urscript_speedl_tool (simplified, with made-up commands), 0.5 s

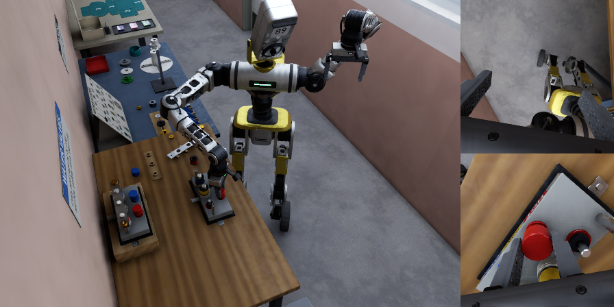R -72 1160 967, 0 100 0, -32 0 -95, 35. L 389 716 1122, 0 100 0, -99 0 14, 110. Base. Camera 2097, -2 70 72, 100 3 0

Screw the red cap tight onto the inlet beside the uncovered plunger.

right: speedl(in_tool([0.000, 0.000, 0.000, 0.00, 0.00, -0.03]), a=5)
right: rq_move(139)
left: speedl(in_tool([0.000, 0.000, 0.000, 0.00, 0.00, 0.00]), a=5)
left: rq_move(0)
set_base([0.000, 0.000, 0.000])
